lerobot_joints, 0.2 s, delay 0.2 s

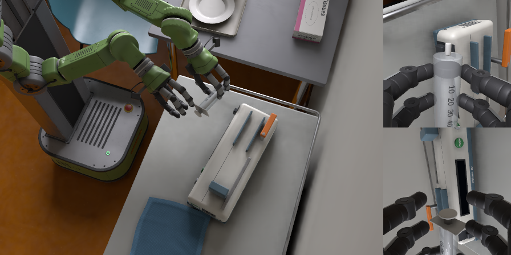R joints -29 -11 13 112 -25 -82 -107, 559 -135 1048, 84 -33 -43, -40 16 -90, 41, tips 18 -29 147, 18 29 147, -18 29 147, -18 -29 147. L joints -23 -8 68 47 157 78 -21, 637 -35 1033, 59 -24 -77, 72 -29 64, 23, tips 18 19 145, 18 -19 146, -18 -19 146, -18 19 146. Torso joints 815. Camera 786 -641 2199, -15 37 -92, 94 34 -2
{"right_j1.pos": -28.8, "right_j2.pos": -11.1, "right_j3.pos": 12.9, "right_j4.pos": 111.6, "right_j5.pos": -24.9, "right_j6.pos": -81.6, "right_j7.pos": -107.4, "right_grip.pos": 33, "right_thumb_x.pos": 18.4, "right_thumb_y.pos": -28.7, "right_thumb_z.pos": 146.6, "right_index_x.pos": 18.4, "right_index_y.pos": 28.8, "right_index_z.pos": 146.6, "right_middle_x.pos": -18.4, "right_middle_y.pos": 28.7, "right_middle_z.pos": 146.6, "right_ring_x.pos": -18.4, "right_ring_y.pos": -28.8, "right_ring_z.pos": 146.6, "left_j1.pos": -23.1, "left_j2.pos": -8.3, "left_j3.pos": 67.5, "left_j4.pos": 46.7, "left_j5.pos": 156.8, "left_j6.pos": 78.4, "left_j7.pos": -20.8, "left_grip.pos": 18, "left_thumb_x.pos": 18.4, "left_thumb_y.pos": 19.2, "left_thumb_z.pos": 145.4, "left_index_x.pos": 18.4, "left_index_y.pos": -19.4, "left_index_z.pos": 145.7, "left_middle_x.pos": -18.4, "left_middle_y.pos": -19.5, "left_middle_z.pos": 145.7, "left_ring_x.pos": -18.4, "left_ring_y.pos": 19.1, "left_ring_z.pos": 145.6, "t1.pos": 814.6}

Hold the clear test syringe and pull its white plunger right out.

{"right_j1.pos": -28.5, "right_j2.pos": -11.0, "right_j3.pos": 12.9, "right_j4.pos": 111.5, "right_j5.pos": -24.8, "right_j6.pos": -81.4, "right_j7.pos": -107.6, "right_grip.pos": 33, "right_thumb_x.pos": 18.4, "right_thumb_y.pos": -28.9, "right_thumb_z.pos": 146.4, "right_index_x.pos": 18.4, "right_index_y.pos": 29.1, "right_index_z.pos": 146.7, "right_middle_x.pos": -18.4, "right_middle_y.pos": 29.1, "right_middle_z.pos": 146.7, "right_ring_x.pos": -18.4, "right_ring_y.pos": -29.1, "right_ring_z.pos": 146.7, "left_j1.pos": -23.3, "left_j2.pos": -8.1, "left_j3.pos": 67.3, "left_j4.pos": 46.6, "left_j5.pos": 156.8, "left_j6.pos": 78.3, "left_j7.pos": -20.5, "left_grip.pos": 6, "left_thumb_x.pos": 18.4, "left_thumb_y.pos": -3.6, "left_thumb_z.pos": 135.1, "left_index_x.pos": 18.4, "left_index_y.pos": 13.7, "left_index_z.pos": 128.4, "left_middle_x.pos": -18.4, "left_middle_y.pos": 13.6, "left_middle_z.pos": 128.4, "left_ring_x.pos": -18.4, "left_ring_y.pos": -13.6, "left_ring_z.pos": 128.7, "t1.pos": 814.6}
